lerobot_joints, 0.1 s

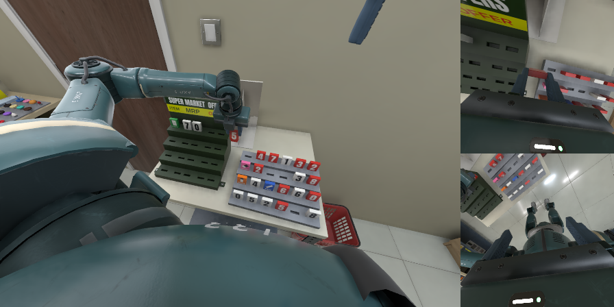R joints 154 13 -101 86 -29 100 -108, 288 -3 539, 0 0 -100, 0 -100 0, 110. L joints 92 66 -95 117 -110 80 76, 464 307 193, 31 12 -94, 38 -93 1, 35. Torso joints 492. Base. Head 37 47. Camera 93 48 559, 55 41 -73, 60 -80 0
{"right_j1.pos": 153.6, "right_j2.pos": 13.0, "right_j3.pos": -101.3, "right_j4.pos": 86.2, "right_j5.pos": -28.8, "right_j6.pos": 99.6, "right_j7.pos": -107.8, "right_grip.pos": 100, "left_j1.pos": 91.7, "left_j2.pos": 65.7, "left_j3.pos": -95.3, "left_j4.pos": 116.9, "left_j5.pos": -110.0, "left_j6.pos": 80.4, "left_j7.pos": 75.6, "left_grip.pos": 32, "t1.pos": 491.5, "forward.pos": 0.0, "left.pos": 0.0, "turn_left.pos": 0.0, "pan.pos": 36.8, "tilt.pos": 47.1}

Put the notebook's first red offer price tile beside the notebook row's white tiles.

{"right_j1.pos": 153.6, "right_j2.pos": 13.0, "right_j3.pos": -101.3, "right_j4.pos": 86.2, "right_j5.pos": -28.8, "right_j6.pos": 99.6, "right_j7.pos": -107.8, "right_grip.pos": 100, "left_j1.pos": 91.6, "left_j2.pos": 73.3, "left_j3.pos": -94.1, "left_j4.pos": 114.7, "left_j5.pos": -108.3, "left_j6.pos": 78.7, "left_j7.pos": 66.2, "left_grip.pos": 0, "t1.pos": 491.5, "forward.pos": 0.0, "left.pos": -0.1, "turn_left.pos": 0.0, "pan.pos": 36.6, "tilt.pos": 47.0}
